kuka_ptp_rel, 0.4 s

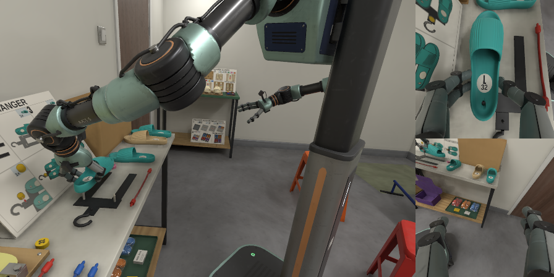R joints -33 47 106 110 -34 -8, 397 -275 144, 57 66 -49, 81 -56 20, 126, tips 0 -75 146, 12 74 147, -12 74 147. L joints -7 51 65 90 -60 6, 414 523 55, 34 -39 -86, -75 -67 0, 39, tips 0 28 145, 12 -28 147, -12 -28 146. Torso joints 804. Base. Camera -252 760 430, 61 -71 -34, -74 -67 7

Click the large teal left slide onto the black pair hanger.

R: PTP_REL {A1 0.04, A2 -0.04, A3 0.01, A4 -0.12, A5 -0.03, A6 0.11}
L: PTP_REL {A1 3.50, A2 -3.63, A3 -5.77, A4 -2.48, A5 -0.59, A6 -4.01}
L: GRIP(29.7)
L: SET_index({index_x 0.0, index_y 0.6, index_z -1.5})
L: SET_middle({middle_x 0.0, middle_y -1.0, middle_z 0.1})
